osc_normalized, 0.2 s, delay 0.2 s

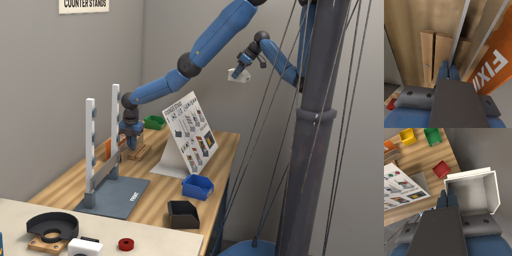R 423 -216 336, 47 15 -87, 29 -96 -1, 7. L 555 328 38, 8 -16 -98, 86 50 -1, 8. Base. Camera -751 1467 695, 62 -73 -30, -74 -66 8

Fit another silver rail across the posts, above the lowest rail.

[0.000, 0.000, 0.000, 0.000, 0.000, 0.000, 1.00, 0.002, 0.001, 0.078, 0.000, 0.000, 0.000, 1.00, 0.000, 0.000, 0.000]
